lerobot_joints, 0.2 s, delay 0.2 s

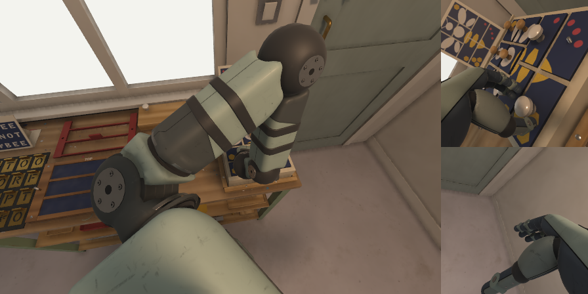R joints 153 -12 -61 123 -57 -9 -17, 429 -358 359, 0 0 -100, 100 0 0, 81, tips 13 -10 103, 18 89 104, 3 90 105, -11 90 102. L joints 121 -8 23 136 53 28 77, 374 208 106, 0 -1 -100, -76 -65 1, 40, tips 13 -13 104, 20 -66 106, 5 -66 105, -9 -34 55. Torso joints 795. Base. Head 47 58. Camera 101 49 714, 36 38 -85, 73 -69 0
{"right_j1.pos": 153.0, "right_j2.pos": -12.3, "right_j3.pos": -60.6, "right_j4.pos": 123.4, "right_j5.pos": -57.1, "right_j6.pos": -9.1, "right_j7.pos": -17.0, "right_grip.pos": 100, "right_thumb_x.pos": 12.5, "right_thumb_y.pos": -10.3, "right_thumb_z.pos": 103.3, "right_index_x.pos": 17.8, "right_index_y.pos": 89.0, "right_index_z.pos": 104.3, "right_middle_x.pos": 3.3, "right_middle_y.pos": 89.6, "right_middle_z.pos": 105.3, "right_ring_x.pos": -10.6, "right_ring_y.pos": 89.9, "right_ring_z.pos": 102.2, "left_j1.pos": 120.7, "left_j2.pos": -8.4, "left_j3.pos": 23.1, "left_j4.pos": 136.5, "left_j5.pos": 52.8, "left_j6.pos": 27.5, "left_j7.pos": 77.2, "left_grip.pos": 50, "left_thumb_x.pos": 12.8, "left_thumb_y.pos": -13.0, "left_thumb_z.pos": 104.4, "left_index_x.pos": 20.1, "left_index_y.pos": -65.8, "left_index_z.pos": 105.7, "left_middle_x.pos": 5.0, "left_middle_y.pos": -65.7, "left_middle_z.pos": 105.3, "left_ring_x.pos": -8.7, "left_ring_y.pos": -34.0, "left_ring_z.pos": 55.2, "t1.pos": 795.5, "forward.pos": 0.0, "left.pos": 0.0, "turn_left.pos": 0.0, "pan.pos": 46.7, "tilt.pos": 58.4}

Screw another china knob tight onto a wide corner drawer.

{"right_j1.pos": 153.0, "right_j2.pos": -12.4, "right_j3.pos": -60.5, "right_j4.pos": 123.4, "right_j5.pos": -57.1, "right_j6.pos": -9.1, "right_j7.pos": -16.9, "right_grip.pos": 100, "right_thumb_x.pos": 12.5, "right_thumb_y.pos": -10.3, "right_thumb_z.pos": 103.3, "right_index_x.pos": 17.8, "right_index_y.pos": 89.0, "right_index_z.pos": 104.3, "right_middle_x.pos": 3.3, "right_middle_y.pos": 89.6, "right_middle_z.pos": 105.3, "right_ring_x.pos": -10.6, "right_ring_y.pos": 89.9, "right_ring_z.pos": 102.2, "left_j1.pos": 119.4, "left_j2.pos": -6.7, "left_j3.pos": 28.6, "left_j4.pos": 120.0, "left_j5.pos": 56.4, "left_j6.pos": -11.8, "left_j7.pos": 104.5, "left_grip.pos": 50, "left_thumb_x.pos": 12.8, "left_thumb_y.pos": -13.6, "left_thumb_z.pos": 104.3, "left_index_x.pos": 20.1, "left_index_y.pos": -65.9, "left_index_z.pos": 105.7, "left_middle_x.pos": 5.0, "left_middle_y.pos": -66.0, "left_middle_z.pos": 105.3, "left_ring_x.pos": -8.7, "left_ring_y.pos": -34.0, "left_ring_z.pos": 55.3, "t1.pos": 795.4, "forward.pos": 0.0, "left.pos": 0.1, "turn_left.pos": 0.0, "pan.pos": 46.7, "tilt.pos": 58.3}
